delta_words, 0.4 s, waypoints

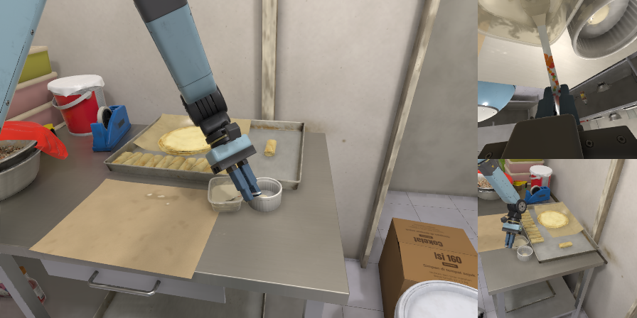R 13 380 505, 44 78 -45, 79 -9 61, 11. Camera 471, -2 50 87, 100 4 0

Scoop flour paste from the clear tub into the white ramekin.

R left 5 down 20 away 7 tipaway 9 tipleft 6 close 4
